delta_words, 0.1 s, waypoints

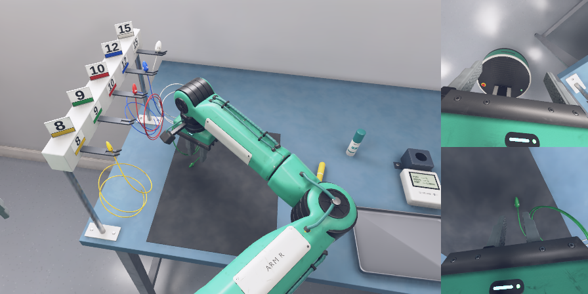R -49 690 558, 0 100 1, -84 -1 54, 29. L -497 612 301, 0 100 0, 88 0 47, 110. Camera 733, 2 76 65, 100 -2 0

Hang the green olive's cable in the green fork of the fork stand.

R left 3 down 4 near 2 cw 1 L right 0 tipaway 0
